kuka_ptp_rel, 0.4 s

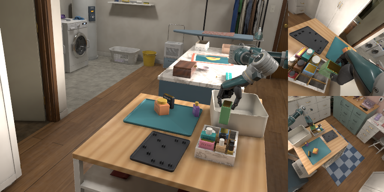R joints 70 83 -65 121 54 -112 107, 390 -435 179, 0 -4 -100, 19 -98 4, 19, tips 15 22 124, 15 69 125, 6 45 63, -10 42 56, -22 42 51. Torso joints 659. Base. Camera 1447 -127 618, -77 -53 -37, -58 81 4

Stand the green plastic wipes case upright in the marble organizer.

PTP_REL {A1 -0.33, A2 0.01, A3 -0.16, A4 0.99, A5 -0.02, A6 0.43, A7 0.35}
GRIP(4.0)
